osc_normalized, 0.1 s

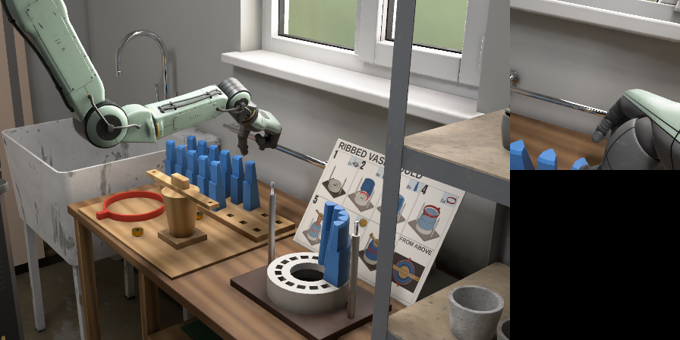R 714 -109 218, 21 38 -90, 93 -36 6, 22, tips 19 27 148, 20 85 150, 8 53 89, -14 49 80. Camera -701 -1155 814, 75 56 -35, 59 -80 0

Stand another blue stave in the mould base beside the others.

[0.015, 0.012, -0.038, -0.012, -0.005, 0.032, 0.61, 0.000, 0.000, 0.000, 0.000, 0.000, 0.000, 0.000, 0.000, 0.000, 0.000, 0.000, 0.000]
